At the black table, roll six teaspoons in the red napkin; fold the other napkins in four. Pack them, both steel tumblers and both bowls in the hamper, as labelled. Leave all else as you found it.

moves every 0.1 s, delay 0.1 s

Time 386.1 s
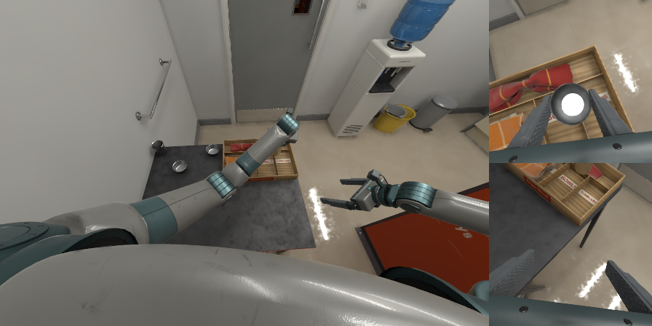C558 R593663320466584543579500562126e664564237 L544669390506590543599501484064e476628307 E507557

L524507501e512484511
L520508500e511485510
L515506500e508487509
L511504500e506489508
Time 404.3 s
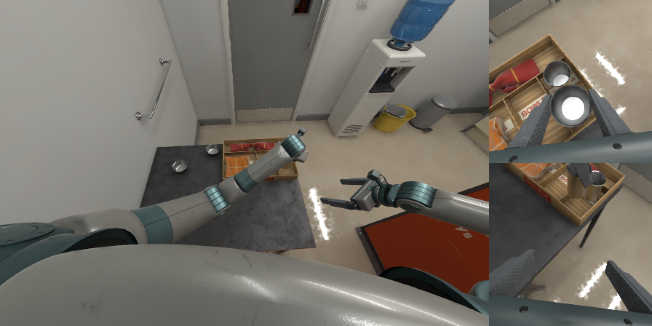C558 R593663321466584543579500562126e664564237 L556671371521587545591500458064e471636298 E507557

L507502500
hold
hold
hold
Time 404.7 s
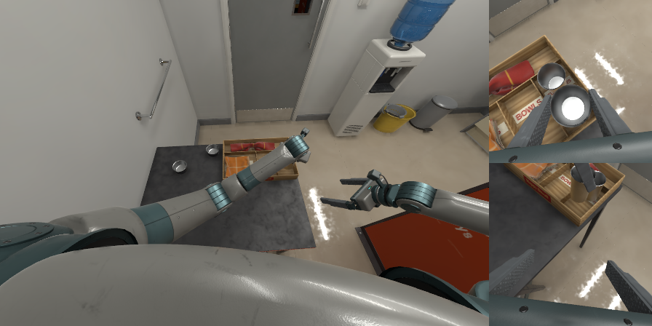C558 R593663321466584543579500562126e664564237 L559672371521587545591500458064e472635300 E507557

hold
hold
L498499499
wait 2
L498503499
L498509499
L498514499
L499516499
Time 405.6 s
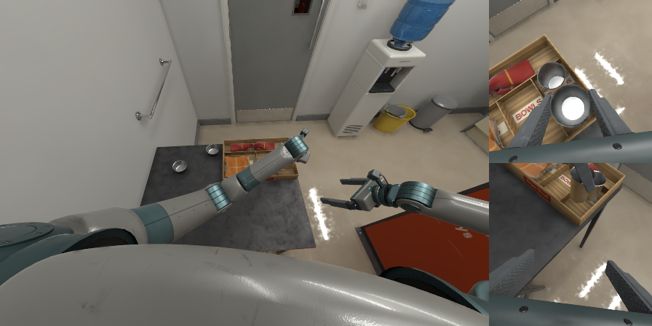C558 R593663321466584543579500562126e664564237 L558674371521587545591500458064e472635299 E507557

L499517499
L499517499
L499517499
L499517499
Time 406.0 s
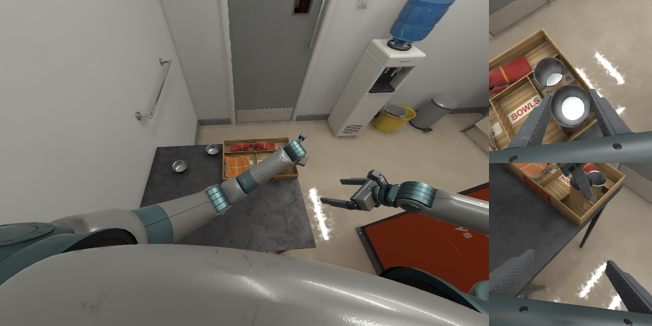C558 R593663321466584543579500562126e664564237 L558680371521587545591500458064e472636298 E507557

L499516499
L499514499
L499510499
L499507499
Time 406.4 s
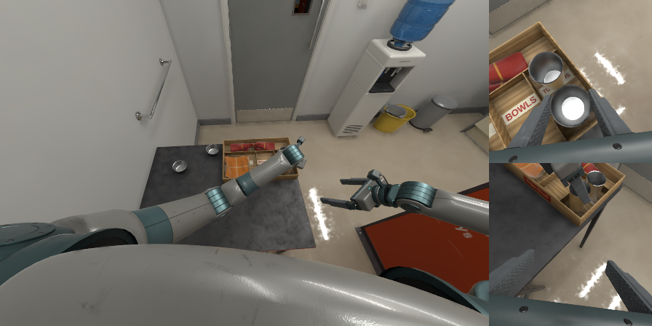C558 R593663321466584543579500562126e664564237 L558686371521587545591500458064e472637297 E507557

hold
hold
hold
hold
hold
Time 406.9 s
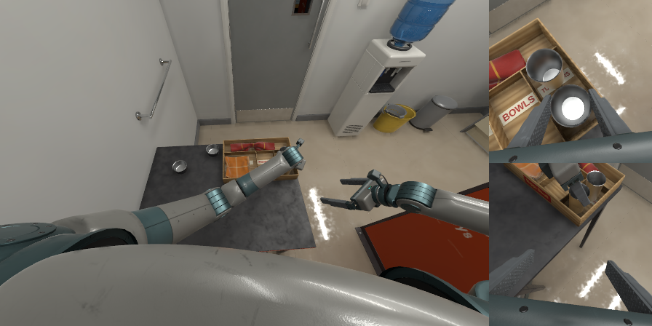C558 R593663321466584543579500562126e664564237 L558688371521587545591500458064e472637296 E507557

L499499499501500500519
hold
hold
hold
hold
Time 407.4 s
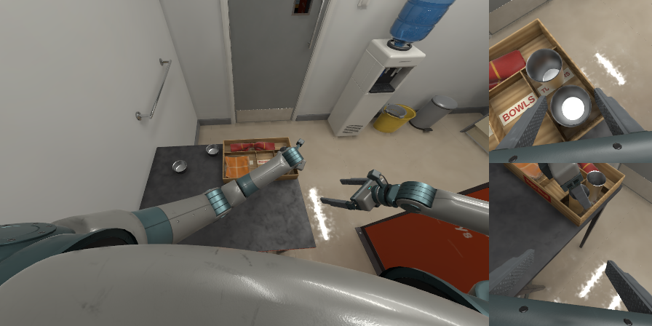C558 R593663321466584543579500562126e664564237 L558688371521587545591500458083e472637296 E507557

hold
L498498499
L498494497
L497488495
L496481493
L494476492500500500505
L492473493
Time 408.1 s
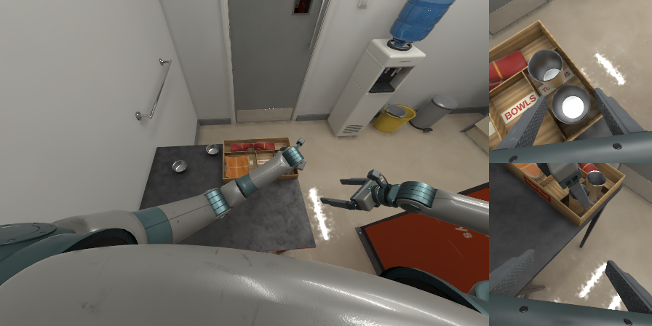C558 R593663321466584543579500562126e664564237 L558685370521587545591500458083e471638296 E507557

L490473494500500500506e494498506
L488474497
L488477499500500500504
L489480500
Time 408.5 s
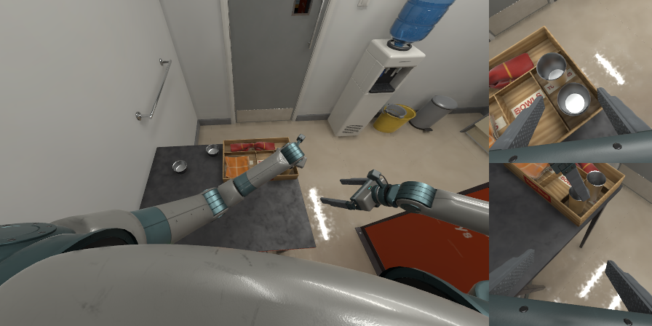C558 R593663321466584543579500562126e664564237 L555676368521587545591500458094e468638297 E507557

L490483500
L491487500
L493490500
L495494500
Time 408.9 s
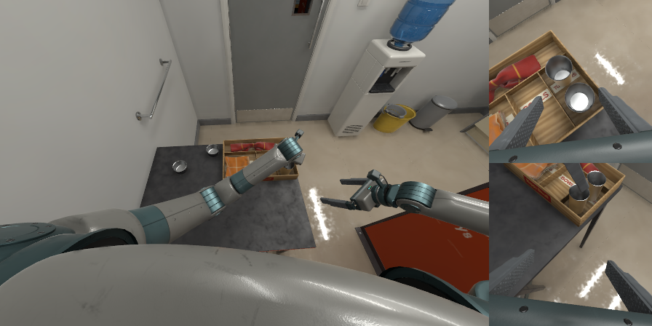C558 R593663321466584543579500562126e664564237 L552670368521587545591500458098e467638298 E507557

L497496500500500500503
hold
hold
hold
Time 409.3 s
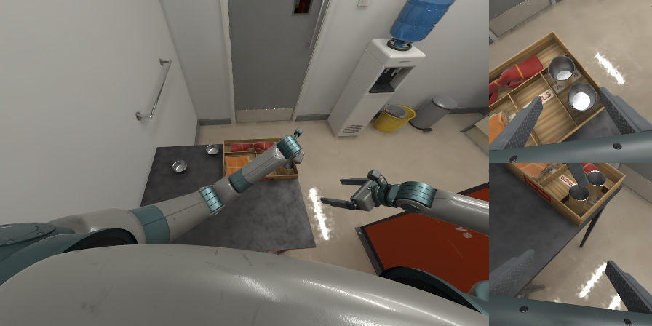C558 R593663321466584543579500562126e664564237 L551669368521587545591500458101e466638298 E507557

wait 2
L498499500
L492502503499501501500
L480507509498502503500e492500504
L464514516496504505500e485501506
L447519523494505507500e477501508
L431523529493507509500e469500511
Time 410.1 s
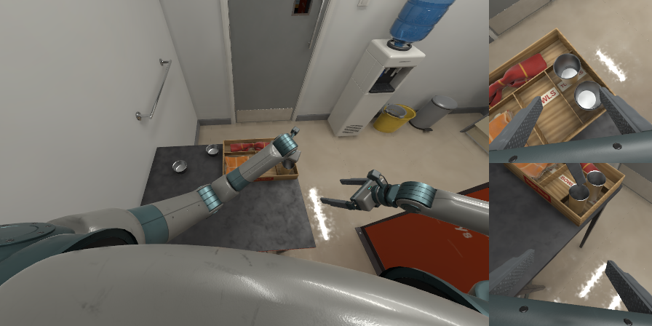C558 R593663321466584543579500562126e664564237 L546671371520588543590502456101e463638300 E507557

L417523532492509509500e462499512
L406522534491511509500e456498513
L398519534491512508500e452497513
L393514533491513506500e450495513
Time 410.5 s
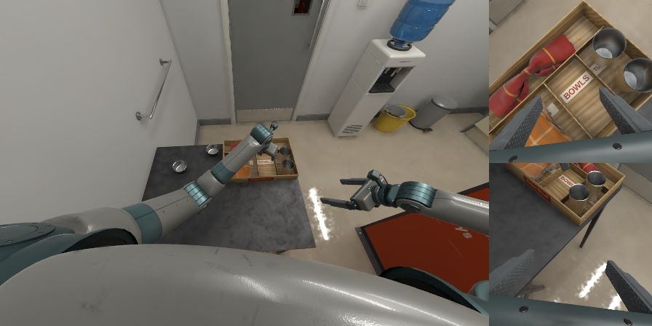C558 R593663321466584543579500562126e664564237 L521679381514593533584506447101e451638303 E507557

L392508530492513504500e449493512
L394501527493514501500e449491510
L399496522495513500500e452490508
L408492519497512498500e455489507
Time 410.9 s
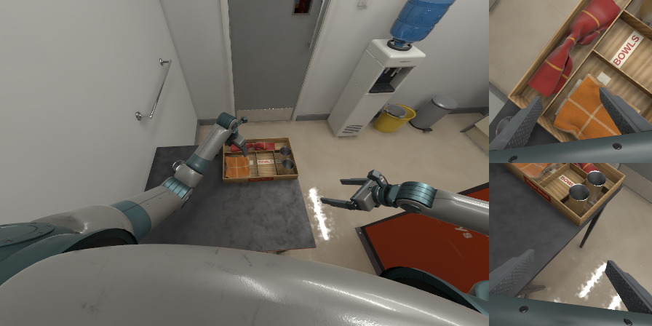C558 R593663320466584543579500562126e665564236 L485683392513597521575504434101e434636306 E507557

L419489515499511498500e461489505
L433488511500509498500e467490504
L448489508500507498500e475492503
L464492505500505499500e483494503
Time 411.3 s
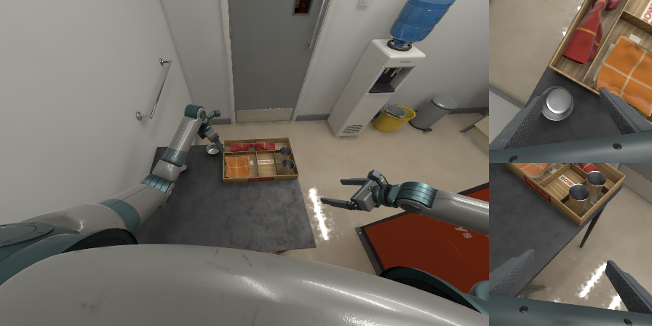C558 R594663320466584543579500562126e665564236 L457680398518597516565500424101e420633308 E507557

L480494502e491496502
L491497500501501500500
hold
hold
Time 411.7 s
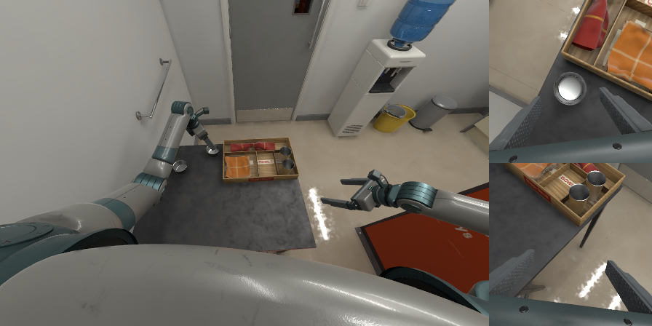C558 R594663320466584543579500562126e665564236 L448678399520597516561500421101e415632308 E507557

hold
L500505500
L502511501
L503518502
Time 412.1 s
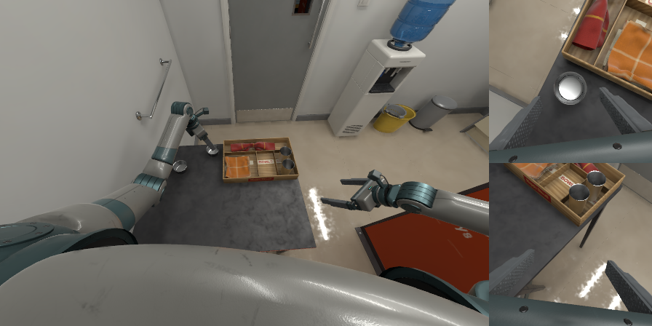C558 R594663320466584543579500562126e665564236 L448678399520597516562500421101e415632308 E507557

L504522503
L504524504
L505525504
L504525504500499500500
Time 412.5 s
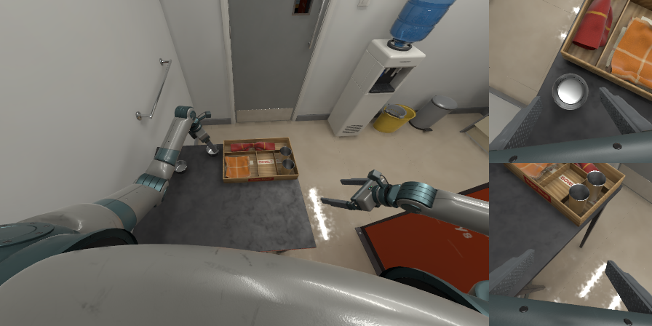C558 R594663320466584543579500562126e665564236 L449685401520597516562500421101e417632308 E507557

L504524503
L504522502
L504519502
L503515502
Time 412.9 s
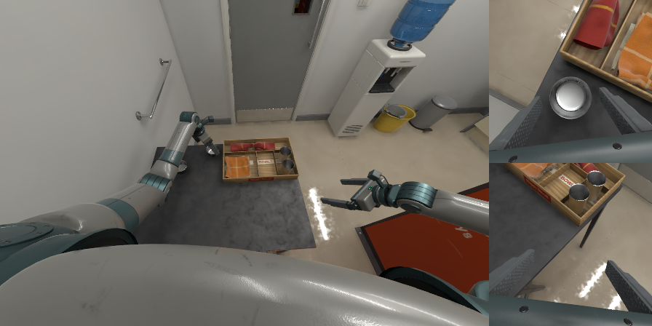C558 R594663320466584543579500562126e665564236 L451694402520597516562500422101e419633308 E507557

L501511501
hold
hold
L499500499
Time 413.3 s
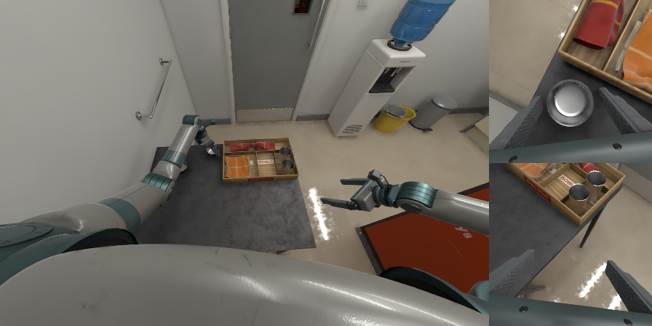C558 R594663320466584543579500562126e665564236 L452699403520597516562500422101e421633309 E507557

L499500499500500500493
hold
hold
hold
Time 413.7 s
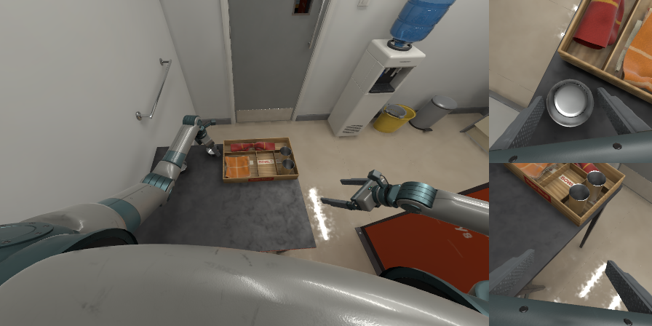C558 R594663320466584543579500562126e665564236 L452699403520597516562500422094e421633309 E507557

L499499499500500500493
hold
L499498499500500500493
hold
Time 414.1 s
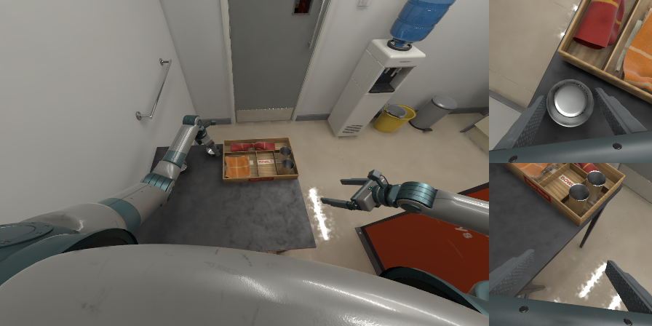C558 R594663320466584543579500562126e665564236 L452699403520597516562500422079e421633309 E507557

L499499500500500500493
hold
L499499499500500499493
hold
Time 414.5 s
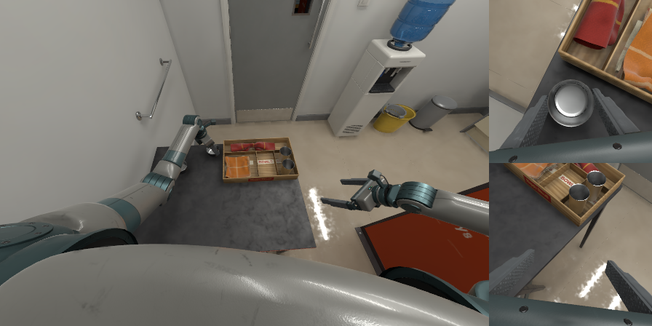C558 R594663320466584543579500562126e665564236 L452699403520597516562500422076e421633309 E507557

L499499499500500500493
hold
hold
hold
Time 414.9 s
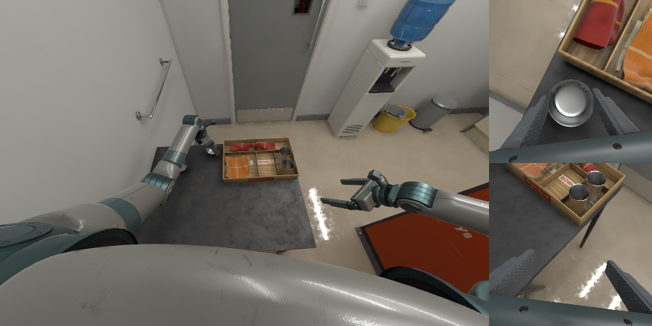C558 R594663320466584543579500562126e665564236 L452699403520597515562500422076e421633309 E507557

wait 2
L499493499
L499486499
L499476499
L499469499
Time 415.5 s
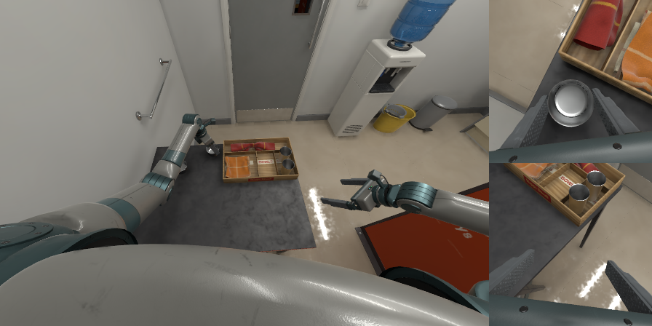C558 R594663320466584543579500562126e665564236 L452696403520597516562500422076e421633309 E507557

L499463499
L500462499
L503466499
L508473498500499499500
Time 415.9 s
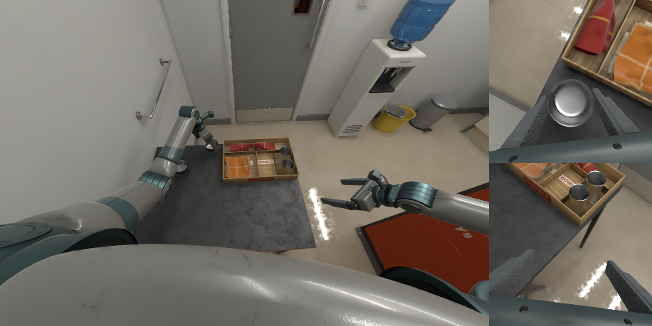C558 R594663320466584543579500562126e665564236 L452685403520597516562500422076e419631310 E507557

L516482496500498499500
L524489494500497500500
L534494492500496500500
L541497490500495500500
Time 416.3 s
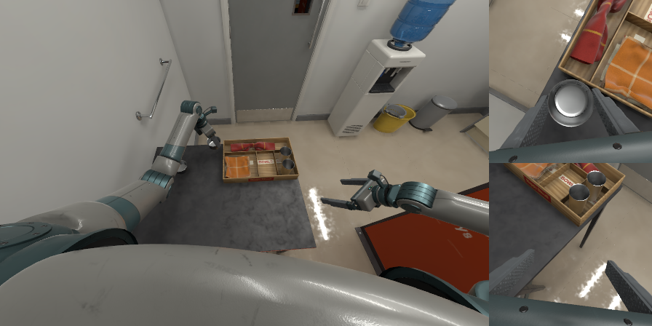C558 R594663320466584543579500562126e665564236 L458679402520597516564500423076e421631311 E507557

L545498489500494500500e534508496
L547498489500493500500e536507496
L548498489500493500500
L548498489500493500500
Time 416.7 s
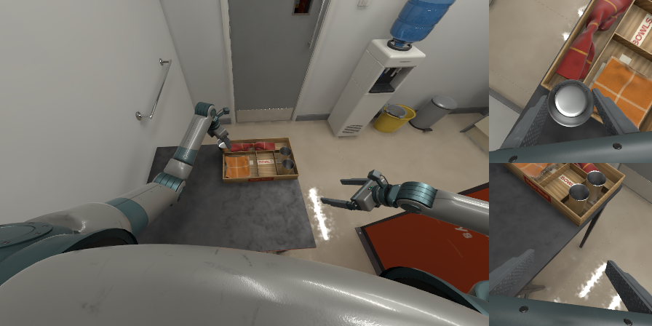C558 R593663320466584543579500562126e665564236 L473678398518597518570500428076e430634309 E507557

L548498489500494500500
L547498489500494499500
L547497489500494499500
L547497489500494499500
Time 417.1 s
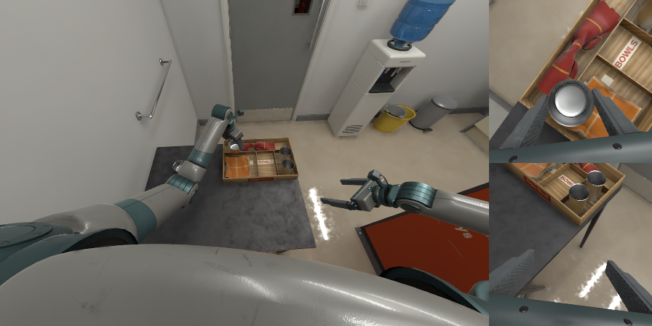C558 R593663320466584543579500562126e665564236 L490678395517597519575500434076e442635308 E507557

L548497489500494500500
L548498489500493500500
L547498489501493500500
L546498489501493500500
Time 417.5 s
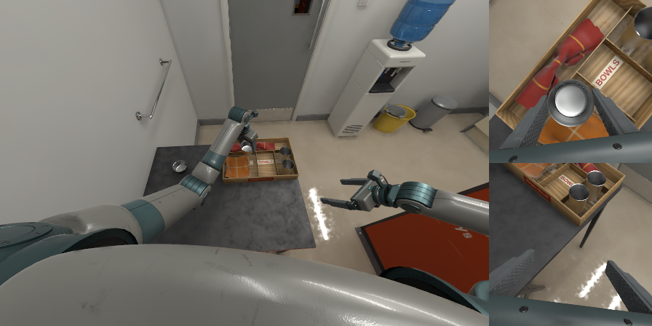C558 R593663320466584543579500562126e665564236 L506678392516597520580500440076e453635307 E507557

L543499490501495500500
L540500492500496500500
L534504494500497500500
L529508497
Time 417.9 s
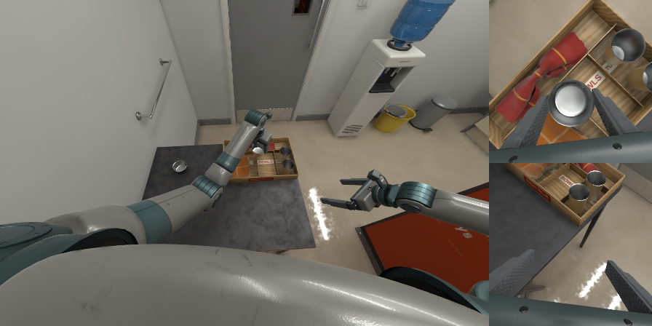C558 R593663320466584543579500562126e664564237 L521678389514597521583500445076e464634306 E507557

L523511498
L519510499
L514508499
L510505500
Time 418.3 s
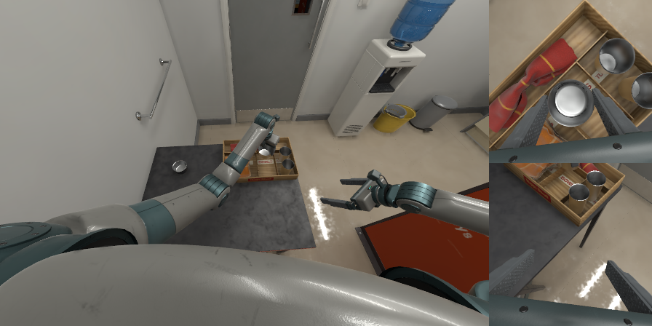C558 R593663320466584543579500562126e664564236 L529682389514597521584500446076e470631306 E507557

L505503500
L502500500
hold
hold
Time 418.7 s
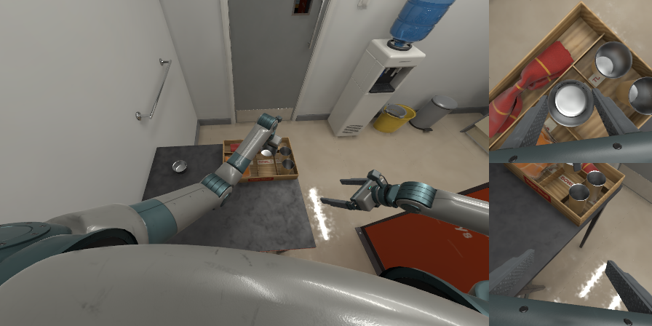C558 R593663320466584543579500562126e664564236 L531683389514597522584500446076e472631306 E507557

hold
L498504499
L498509499
L497513499
L497514500
